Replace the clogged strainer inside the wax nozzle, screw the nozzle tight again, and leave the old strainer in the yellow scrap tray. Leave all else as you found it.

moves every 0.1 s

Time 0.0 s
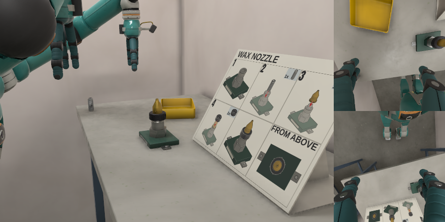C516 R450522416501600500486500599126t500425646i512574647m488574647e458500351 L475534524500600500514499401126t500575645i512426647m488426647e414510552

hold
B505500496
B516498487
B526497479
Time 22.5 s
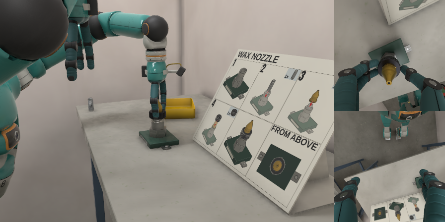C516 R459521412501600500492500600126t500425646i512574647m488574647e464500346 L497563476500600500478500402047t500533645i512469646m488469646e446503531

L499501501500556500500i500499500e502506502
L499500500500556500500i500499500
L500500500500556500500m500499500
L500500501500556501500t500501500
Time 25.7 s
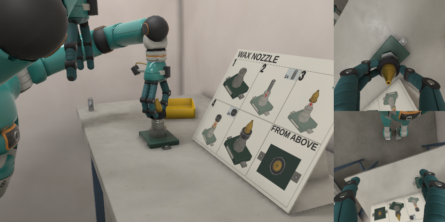C516 R459522411501600500492500600126t500425646i512574647m488574647e464500346 L497563477500600500541500591040t500529645i512471646m488471646e449514533

L500500500500443500500t500474490m500522493e497492500
L500499500500443500500i500522494m500521494
L500499500501444500500t500475491i500521494
L500500500501444500500
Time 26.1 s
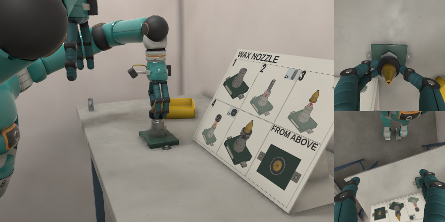C516 R459521411501600500492500600126t500425646i512574647m488574647e464500346 L496563477500600500457500590040t500529645i512472646m488472646e448512533

L500500500500444500500m500520494e497493500
L500499500500444499500t500476491i500520494
L500500500501444500500
L500500500500443500500m500519494e498492498
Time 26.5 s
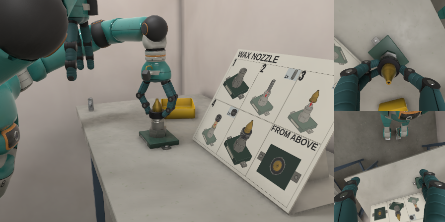C516 R459522411501600500492500600126t500425646i512574647m488574647e464500346 L496563477500600500404500527040t500529645i512472646m488472646e447509533

L500500500500443500500
L501499500500444500500
L501499500501444500500e498492497
L501500500501444500500
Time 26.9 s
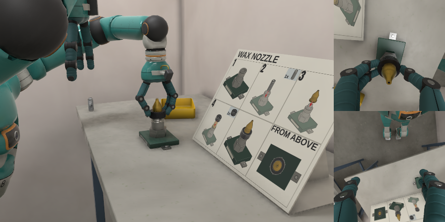C516 R459522411501600500492500600126t500425646i512574647m488574647e464500346 L496563476500600500417500445040t500529645i512472646m488472646e446506531

L501499500500444500500
L501499500500444499500t500474491i500520494m500520494e497491498
L501499501500444499500
L500498500500444500500
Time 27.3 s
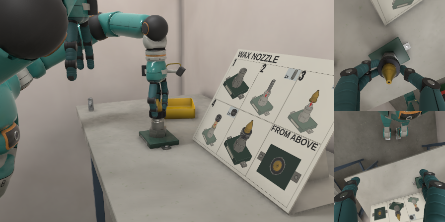C516 R459521411501600500492500600126t500425646i512574647m488574647e464500346 L496563476500600500487500401040t500529645i512472646m488472646e445503531

L501498501500447500500e497490496
L501498501501467500500
hold
L500500500500499500500
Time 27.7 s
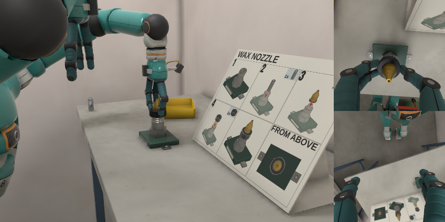C516 R459522411501600500492500600126t500425646i512574647m488574647e464500346 L497562477500600500537500407040t500529645i512472646m488472646e445500529

hold
L500498500
L500489499
L500479500
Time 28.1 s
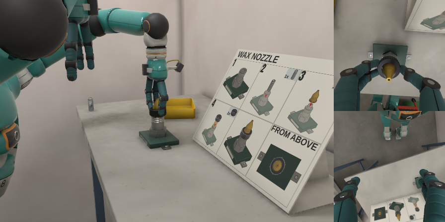C516 R459522412501600500492500600126t500425646i512574647m488574647e464500346 L497560476500600500537500407040t500529645i512472646m488472646e445499529

L500473501
L502471503500501500500
L510477511500505500500
L518486521500509500500
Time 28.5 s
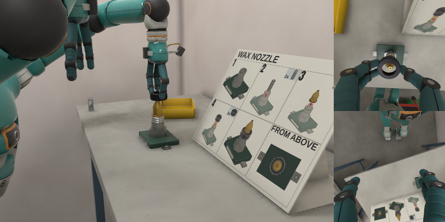C516 R459521411501600500492500600126t500425646i512574647m488574647e464500346 L498549479500600500534500406040t500529645i512472646m488472646e443497528

L525497530500512500500
L529508535500514500500
L527522531500513500500
L521534525501511500500e507516503
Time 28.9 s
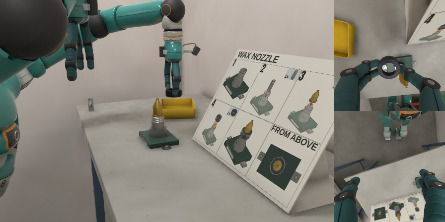C516 R459522412501600500492500600126t500425646i512574647m488574647e464500346 L510552493500600499515499401040t500529645i512472646m488472646e446502530

L514545518501508500500e506518505
L509550511500505500500e505520506
L505547506
L502539503500501499500
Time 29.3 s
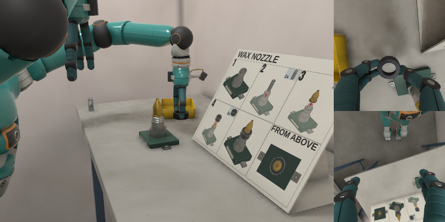C516 R459522412501600500492500600126t500425646i512574647m488574647e464500346 L515573499499600500507500400040t500529645i512472646m488472646e449511532

L500527500
L499516500
L500507499
L500502500
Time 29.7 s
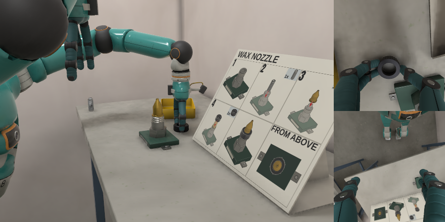C516 R459521412501600500492500600126t500425646i512574647m488574647e464500346 L515581499500600500506500400040t500529645i512472646m488472646e449514533

L500500500
hold
Lt500481494i500515496m500515496
L500500500500502500500t500493499i500505499m500505499
L500500500500503500500t500501500i500499500m500499500
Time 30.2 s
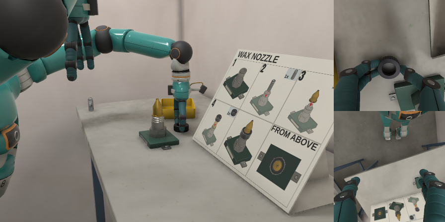C516 R459522411501600500492500600126t500425646i512574647m488574647e464500346 L515581499500600500505500400040t500529645i512472646m488472646e449514533

L500500500500503500500t500502500i500498500m500498500
L500500500500503500500t500503500i500497500m500497500
L500498500500503500500t500504500i500496500m500496500
L500495500500502500500t500505500i500496500m500495500
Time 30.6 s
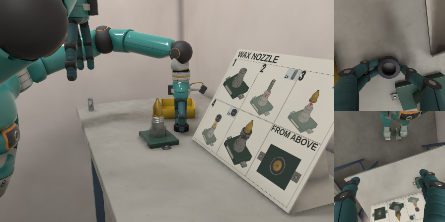C516 R459522412501600500492500600126t500425646i512574647m488574647e464500346 L515581499500600500500500400047t500533645i512468646m488469646e449515533

L500488500t500503500
L500480500m500498500
L500469499e497485496
L499460498
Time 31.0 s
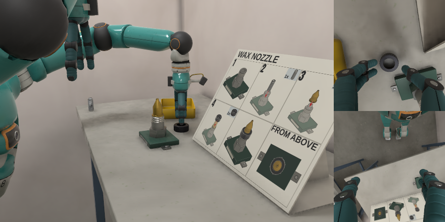C516 R459521412501600500492501600126t500425646i512574647m488574647e464500346 L515572499500600500500500400053t500536645i512466646m488465646e448511532

L497455496
L494454493
L491457489
L487465484e495482493
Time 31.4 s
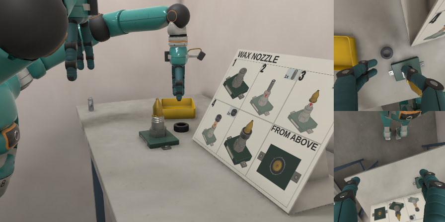C516 R459522412501600500492500600126t500425646i512574647m488574647e464500346 L512552495500600500500500400053t500536645i512466646m488465646e446503530

L483477479
L480488476
L477496472
L475500470
